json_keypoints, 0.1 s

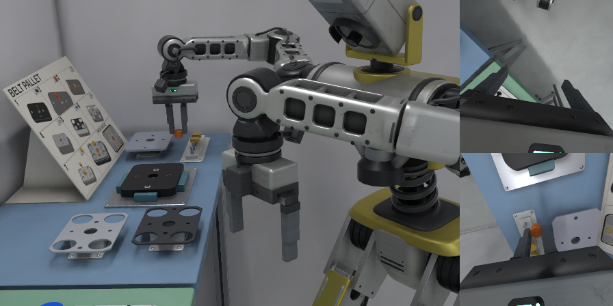R 149 -577 936, 0 -1 -100, 76 -64 0, 22. L 437 129 981, 0 0 -100, 0 100 0, 110. Base. Camera 919 752 1373, -54 -78 -32, -81 59 -5
{"right": {"points": [149.5, -575.5, 1056.2, 132.9, -563.1, 936.1, 164.9, -590.1, 936.2]}, "left": {"points": [436.8, 128.5, 1101.4, 436.8, 193.6, 981.4, 436.9, 63.6, 981.3]}, "base": [0.0, 0.0, 0.000]}

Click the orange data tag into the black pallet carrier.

{"right": {"points": [196.9, -536.5, 1056.2, 184.6, -526.8, 936.1, 209.1, -547.5, 936.2]}, "left": {"points": [436.9, 128.4, 1101.8, 436.9, 193.4, 981.8, 437.0, 63.4, 981.8]}}
